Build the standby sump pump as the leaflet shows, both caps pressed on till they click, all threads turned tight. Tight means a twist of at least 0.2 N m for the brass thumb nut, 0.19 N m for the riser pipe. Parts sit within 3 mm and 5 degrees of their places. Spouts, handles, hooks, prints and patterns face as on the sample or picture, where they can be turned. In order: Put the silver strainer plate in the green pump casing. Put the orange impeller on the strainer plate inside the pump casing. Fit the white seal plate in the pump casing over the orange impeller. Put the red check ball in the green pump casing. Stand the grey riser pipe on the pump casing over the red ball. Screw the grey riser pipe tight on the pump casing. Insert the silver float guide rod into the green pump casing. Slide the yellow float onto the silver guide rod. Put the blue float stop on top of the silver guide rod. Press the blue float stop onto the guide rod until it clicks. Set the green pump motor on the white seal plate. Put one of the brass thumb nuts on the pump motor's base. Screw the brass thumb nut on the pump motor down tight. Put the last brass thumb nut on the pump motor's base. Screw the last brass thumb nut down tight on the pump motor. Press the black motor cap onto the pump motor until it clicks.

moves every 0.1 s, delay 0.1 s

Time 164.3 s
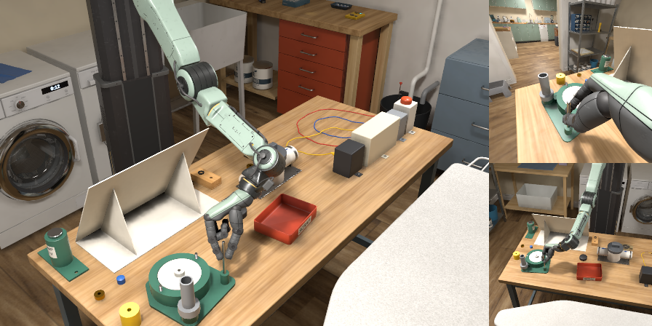C532 R488714491500584446400499497000t520543648i522567650m508554576r487551567e469639589

Rt500500499i500501499
Rt500496500i499504500
Rt500491501i498511500m500498504r500498505
Rt500489501i498511500m500499504r500498506
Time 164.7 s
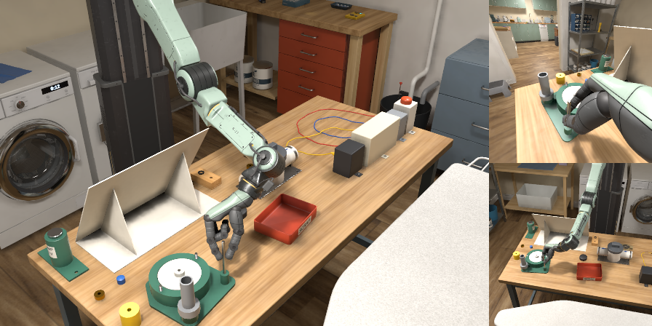C532 R488715491500584446400499497004t520540648i522571650m508554577r487551568e469639589

Rt500494501i499507500m500499509r500499506
Rt500499500m500500505r500499507
Rm500500503r500499506
Rm500500503r500499505
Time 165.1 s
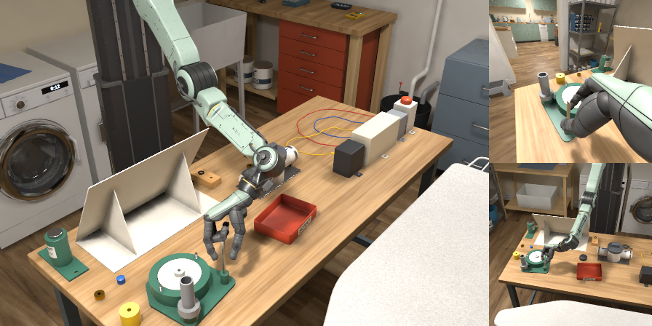C532 R488715491500584446400499497013t520534649i521579650m508553584r487549576e469639589

Rr500500503
hold
Rm500500503
hold
Rm500500503
R500500499
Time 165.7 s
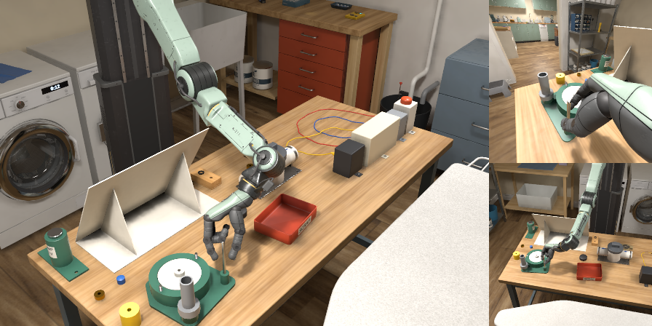C532 R488715491500584446400499497012t520534648i521578650m508552589r487549580e469639589

hold
hold
hold
R500492506t500499500
R500483511
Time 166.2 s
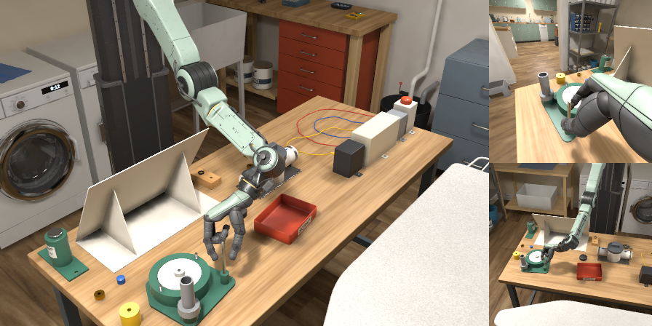C532 R488714491500584446400499497012t520534648i521578650m508552590r487549580e468640591

R500477515
R500472515
R493470507501497499500
R484470495502495497500
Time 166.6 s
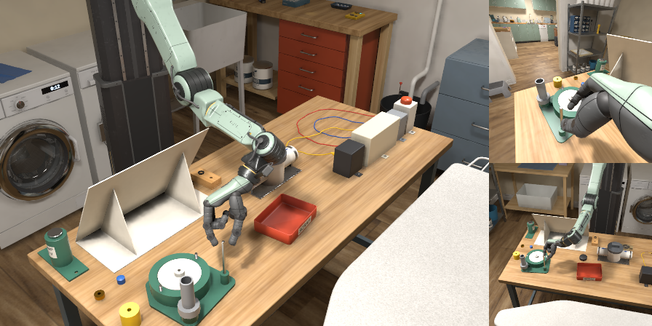C532 R488702497502585447400500495013t520533649i521578650m508552590r487549580e463649599

R472479482502495498500
R461491473502496500500
R456498468503497502500
R455500468503497502500
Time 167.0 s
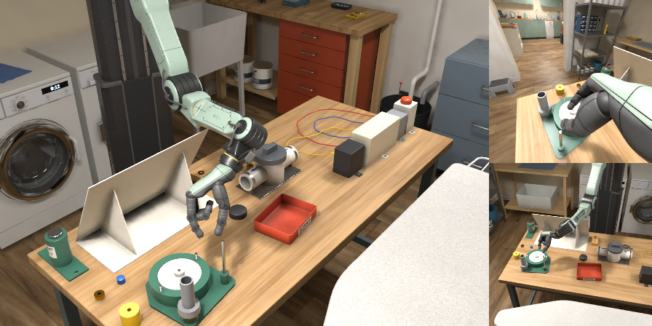C532 R472697487506587451401501489013t520533649i521578650m508552590r487549580e455650596

R455500469502497502500
R454499469502497502500
R455499469502496502500
R455500469502496502500
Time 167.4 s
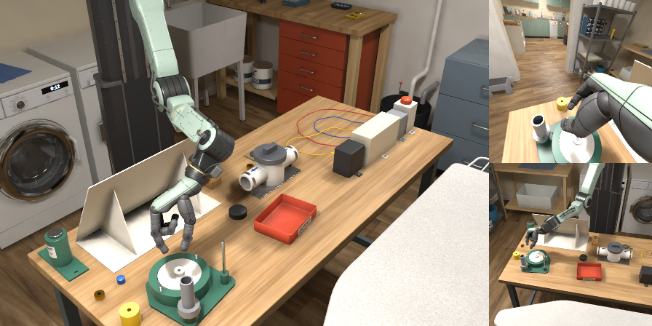C532 R452697473507589455401499483013t520533649i521578650m508552590r487549580e447648588

R455499469502497502500
R456500469502497502500
R462506473504497502500
R471515479506497501500
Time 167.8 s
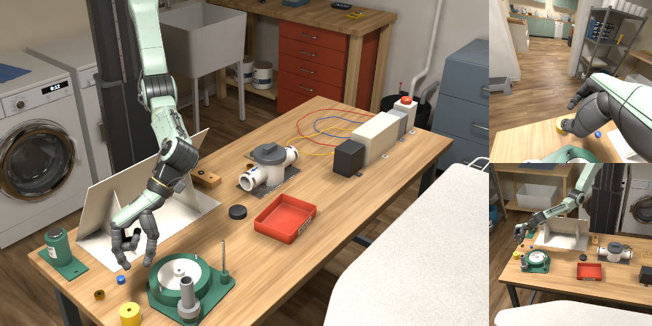C532 R433698461507592460402498478013t520534649i521578650m508552590r487549580e440641578

R478520483506496501500
R487521489506496500500
R495520496505498500500
R499512500503499500500
